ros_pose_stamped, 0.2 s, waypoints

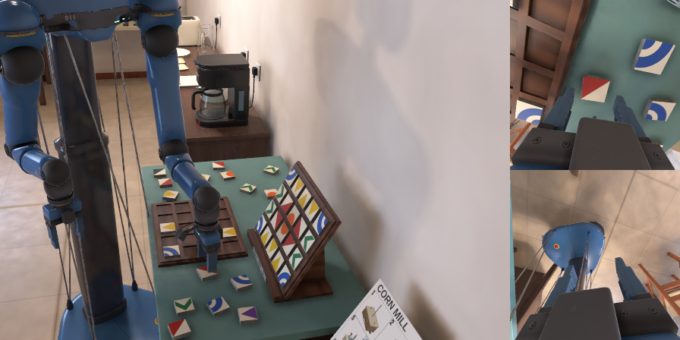R 220 -222 132, 0 0 -100, 0 -100 0, 66. L 485 90 56, 0 0 -100, 96 -27 0, 66. Base. Camera 1470 -650 1059, -64 60 -49, 67 74 4
right_pose: {position: {x: 0.2199, y: -0.2221, z: 0.1318}, orientation: {x: -1.000, y: -0.002, z: -0.001, w: 0.000}}
right_gripper: {position: 0.0660}
left_pose: {position: {x: 0.4854, y: 0.0896, z: 0.0561}, orientation: {x: -0.796, y: -0.605, z: 0.000, w: 0.002}}
left_gripper: {position: 0.0663}
base: {forward: 0.0000, left: 0.0000, turn_left: 0.000}

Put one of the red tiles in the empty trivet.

right_pose: {position: {x: 0.2201, y: -0.2220, z: 0.1318}, orientation: {x: -1.000, y: -0.002, z: -0.001, w: 0.000}}
left_pose: {position: {x: 0.4856, y: 0.0896, z: 0.0479}, orientation: {x: -0.794, y: -0.608, z: 0.000, w: 0.002}}
base: {forward: 0.0001, left: 0.0001, turn_left: 0.000}
